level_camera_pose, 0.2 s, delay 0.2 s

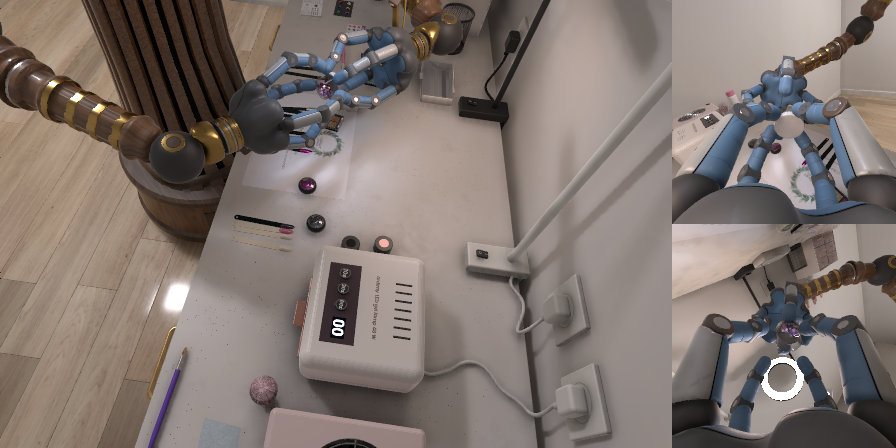R 9 523 624, 79 1 61, -22 -93 29, 66, tips 0 -43 179, 43 0 179, 0 43 179, -43 0 179. L 38 523 652, -79 -1 -62, -52 -53 67, 34, tips 0 29 180, 20 1 180, 1 -24 180, -37 -1 180. Camera 1442, 6 84 54, 100 -7 0
R502631406579501561478407529066t500500500i500500500m500500500r500500500 L510631413421499438448447567034t500500500i500500500m500500500r500500500

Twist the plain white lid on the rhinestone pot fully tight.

R503631407579501561478407529066m500500499 L510631413421500439448446566019t499485493i488503494m498511495r521505491
